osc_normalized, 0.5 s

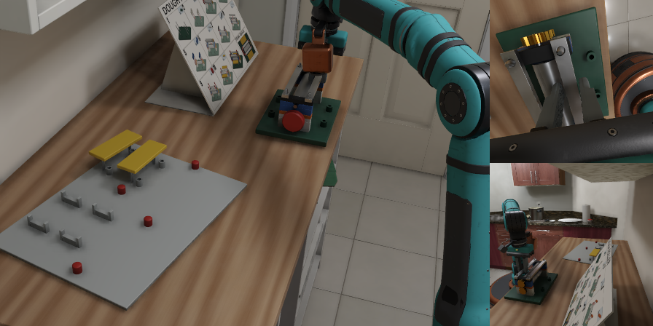R 610 -454 115, 0 0 -100, -97 -23 0, 21. Camera 91 934 807, 38 -74 -55, -87 -49 6

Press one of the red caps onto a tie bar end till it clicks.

[0.119, 0.405, 0.246, 0.000, 0.002, 0.007, 0.61]
